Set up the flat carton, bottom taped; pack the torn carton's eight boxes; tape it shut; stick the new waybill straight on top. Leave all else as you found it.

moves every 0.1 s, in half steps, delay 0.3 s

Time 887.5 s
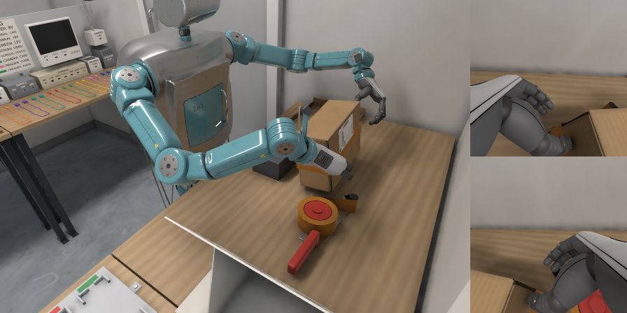C535 R560621412532562571576528442051t516514624i521580625m504580625e458610403 L602620473444562445419472551049t518484624i521420625m504420625e561600566

R534562518 L519568497t506507501
R525568518t511510500 L507568492t504508501
R520558517t510513500 L500560491t503509501
R513546516t510517500 L494546489t502509501
R513536516t509519500 L493532490t502510501
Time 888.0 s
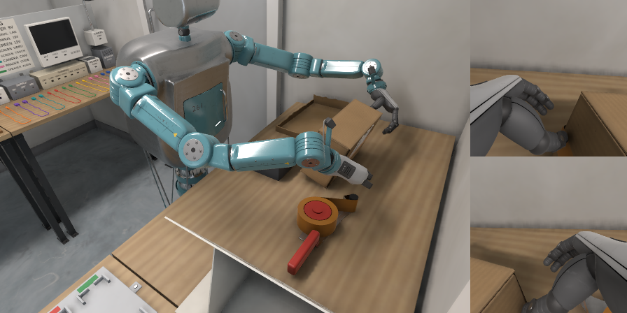C535 R574634415530562572577528443064t517501624i521580625m504580625e470606413 L616634477446562443417473549043t519478624i521420625m504420625e562602556

Rt509521499 L494522488t501509501
R512514514t507519499 Lt501509501
R502502499t495502500 Lt499504500
R498500496499504498500t491494501 Lt498503500
Rt492493501 L497498499t498502500
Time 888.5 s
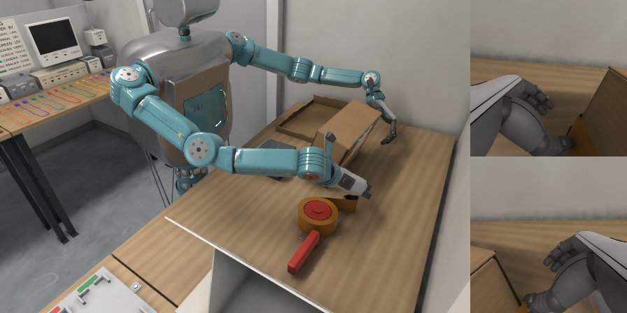C535 R576643417530562573577529443050t524515624i521580625m504580625e472608417 L616644476445562444418472549053t519488625i521420625m504420625e561606553

hold
Rt498498500 Lt499500500
hold
Lt499499500
R497498499
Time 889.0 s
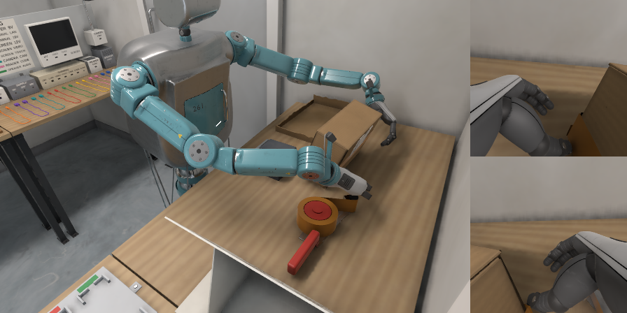C535 R576644417533562571576528441051t516514625i521580625m504580625e471609417 L616644476446562444417473549055t516490625i521420625m504420625e561606554

Lt500498500
Lt500498500
Lt500498500
Lt500498500
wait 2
Le495512491
Le492520484
hold
